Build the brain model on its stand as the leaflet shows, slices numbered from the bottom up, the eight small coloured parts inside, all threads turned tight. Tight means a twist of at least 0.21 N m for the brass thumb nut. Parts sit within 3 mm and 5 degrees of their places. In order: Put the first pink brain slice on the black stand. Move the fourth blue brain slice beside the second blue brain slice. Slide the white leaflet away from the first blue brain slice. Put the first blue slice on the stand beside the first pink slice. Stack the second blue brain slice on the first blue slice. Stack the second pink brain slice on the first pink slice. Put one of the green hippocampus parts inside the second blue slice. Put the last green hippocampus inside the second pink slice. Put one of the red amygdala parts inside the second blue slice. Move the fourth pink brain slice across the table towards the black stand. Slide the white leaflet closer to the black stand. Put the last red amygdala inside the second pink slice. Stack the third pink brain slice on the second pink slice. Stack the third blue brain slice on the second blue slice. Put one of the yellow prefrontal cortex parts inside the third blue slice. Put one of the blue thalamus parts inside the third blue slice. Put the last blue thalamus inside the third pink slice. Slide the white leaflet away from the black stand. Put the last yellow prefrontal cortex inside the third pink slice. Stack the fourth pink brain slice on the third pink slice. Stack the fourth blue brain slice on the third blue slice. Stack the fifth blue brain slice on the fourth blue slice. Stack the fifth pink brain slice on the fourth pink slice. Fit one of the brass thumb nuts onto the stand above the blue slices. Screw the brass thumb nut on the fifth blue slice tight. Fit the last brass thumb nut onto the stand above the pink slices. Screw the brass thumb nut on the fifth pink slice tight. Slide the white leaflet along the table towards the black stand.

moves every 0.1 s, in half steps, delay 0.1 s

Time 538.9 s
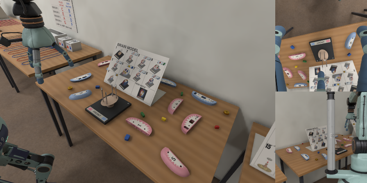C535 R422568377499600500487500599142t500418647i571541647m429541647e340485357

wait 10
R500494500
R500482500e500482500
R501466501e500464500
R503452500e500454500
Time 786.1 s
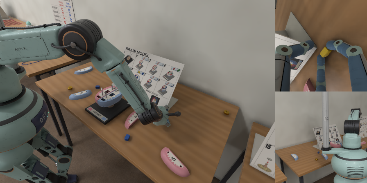C535 R545645394542567561461574446028t500475647i518510647m482509647e463536363

Ri493499498m507499498
Ri493499498m508500498
Ri492500497m509500497
hold
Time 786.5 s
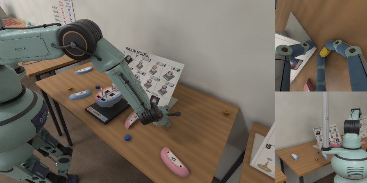C535 R545645394542567561461574446027t500475647i518509647m482510647e463536363

R500496500
R500482500
R499464499
R497442492
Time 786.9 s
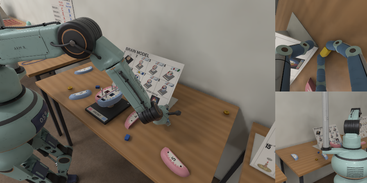C535 R545642394542567561461574446027t500475647i518510647m482510647e463534363

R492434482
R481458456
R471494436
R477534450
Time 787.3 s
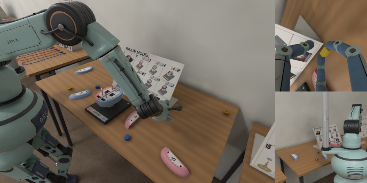C535 R541632387543567561461574446027t500475647i518510647m482510647e459524360

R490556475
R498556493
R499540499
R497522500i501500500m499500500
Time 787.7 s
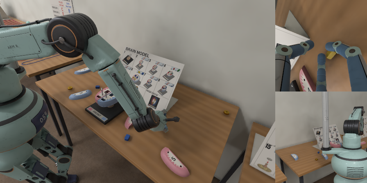C535 R539643382542567561461574446020t500475647i512510645m489510645e461532356

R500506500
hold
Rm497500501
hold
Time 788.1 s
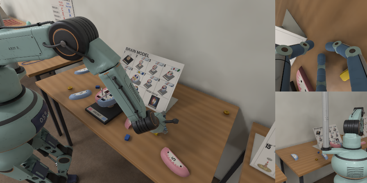C535 R539644382542567561461574446025t500475647i516510646m485510646e461533356

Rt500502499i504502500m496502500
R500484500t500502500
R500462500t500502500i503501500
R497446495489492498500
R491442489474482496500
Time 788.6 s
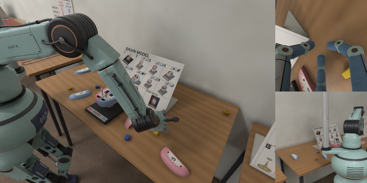C535 R539640382543567561461575446029t500477647i519511646m481511646e460529356

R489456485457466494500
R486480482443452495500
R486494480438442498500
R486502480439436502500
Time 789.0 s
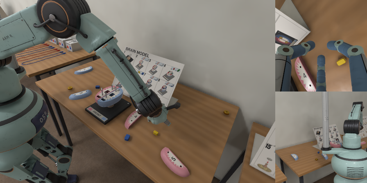C535 R536631379533581548480556420029t500477647i519511646m480512646e457518360

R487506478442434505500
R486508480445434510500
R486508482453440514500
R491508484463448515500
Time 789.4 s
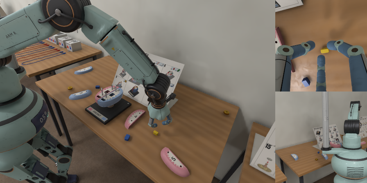C535 R533633373513597522524518405029t500477647i519511646m480512646e457517366

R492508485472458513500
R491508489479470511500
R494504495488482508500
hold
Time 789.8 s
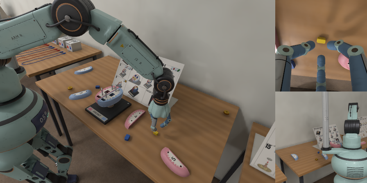C535 R530634370501600502552502415029t500477647i519511646m480512646e459521371

hold
hold
R500514500500482500500
R501526501500464500500
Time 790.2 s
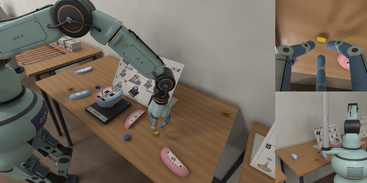C535 R530634369499600500555501416029t500477647i519511646m480512646e459521371

R502534504500460500500
R502536504500464500500
R500538503500478500500
R500534500
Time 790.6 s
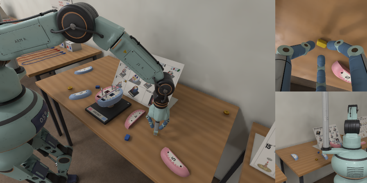C535 R530641370499600500575501434029t500477647i519511646m480512646e461526371

R500522500500498500500
hold
hold
hold
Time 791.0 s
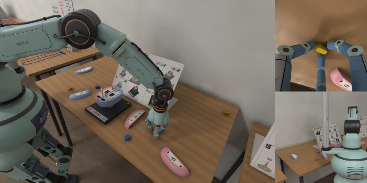C535 R530646370499600500578501437029t500477647i519511646m480512646e462530371

Rt500505500i497498501m503498501
hold
hold
Rt500502500i497498501m503498501
Ri497498500m503498500
